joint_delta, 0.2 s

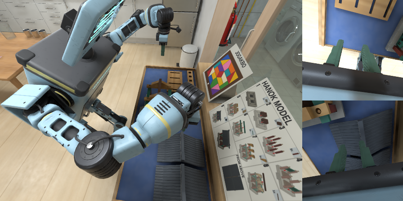R joints 132 23 -90 77 100 -97 -44, 584 -122 972, -1 0 -100, 99 15 -1, 28. L joints 148 73 -91 118 109 -108 57, 402 363 1033, 0 0 -100, 15 -99 0, 39. Torso joints 350. Base. Camera 549 -438 1506, -18 62 -76, 96 27 -1

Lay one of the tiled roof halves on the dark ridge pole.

R485510477454484526439503 B500500500
